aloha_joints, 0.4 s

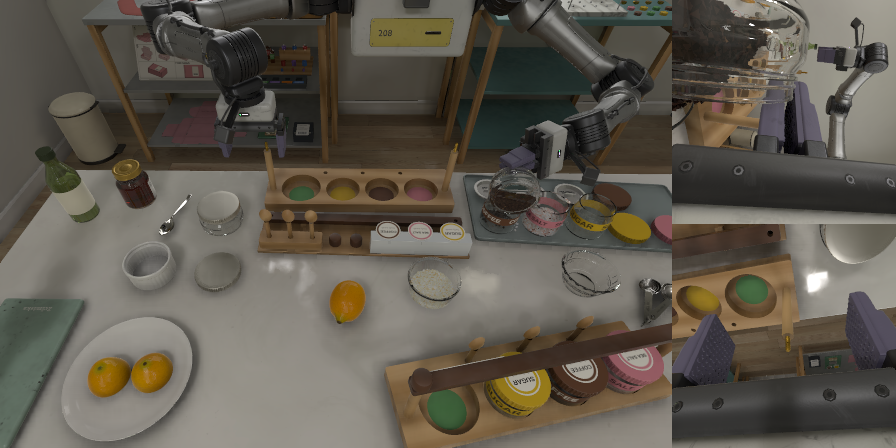R joints 87 59 -79 102 90 -99 43, 518 -344 194, 0 0 -100, 0 -100 0, 94. L joints 40 53 -47 111 115 -31 28, 523 155 156, 36 -91 -19, -11 -24 96, 5. Torso joints 382. Base. Camera 1133 -179 646, -68 -1 -74, -1 100 -1
[0.701, 0.932, -0.825, 1.939, 2.003, -0.536, 0.489, 0.06, 1.517, 1.027, -1.378, 1.773, 1.573, -1.720, 0.744, 1.00, 0.382, 0.000, 0.000, 0.000]

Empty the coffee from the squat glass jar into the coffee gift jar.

[0.635, 0.921, -0.769, 1.945, 2.040, -0.522, 0.377, 0.00, 1.517, 1.027, -1.378, 1.773, 1.572, -1.720, 0.744, 1.00, 0.382, 0.000, 0.000, 0.000]
